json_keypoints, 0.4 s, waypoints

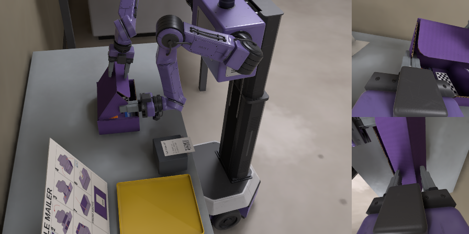R 492 -2 198, 20 -3 -98, 97 -13 20, 51. L 505 128 128, 99 -15 -4, -15 -99 -1, 6. Base. Camera 665 1267 1147, -23 -69 -68, -95 30 2
{"right": {"points": [468.5, 2.0, 315.6, 457.9, 2.9, 190.9, 527.1, -6.6, 205.3]}, "left": {"points": [386.8, 146.1, 133.5, 503.3, 115.0, 128.0, 507.3, 140.8, 128.2]}, "base": [0.0, 0.0, 0.000]}

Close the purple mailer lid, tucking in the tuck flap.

{"right": {"points": [477.3, -0.1, 302.0, 474.7, 0.0, 178.9, 528.7, -7.3, 190.3]}, "left": {"points": [386.5, 146.0, 133.6, 502.1, 109.0, 128.0, 507.9, 146.7, 128.3]}}
